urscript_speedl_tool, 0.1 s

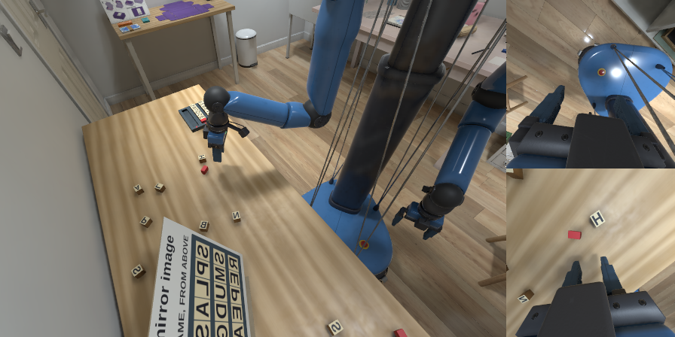R -157 594 561, -15 99 -1, 10 2 100, 38. L 530 823 364, 0 100 0, -84 0 54, 94. Base. Camera 1448, -4 77 63, 100 6 0

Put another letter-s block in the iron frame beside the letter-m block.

speedl(in_tool([-0.113, -0.248, -0.010, 0.15, -0.04, -0.90]), a=5) # right
rq_move(153) # right
speedl(in_tool([0.000, 0.000, 0.000, 0.00, 0.00, 0.00]), a=5) # left
rq_move(0) # left
set_base([0.000, 0.000, 0.00])
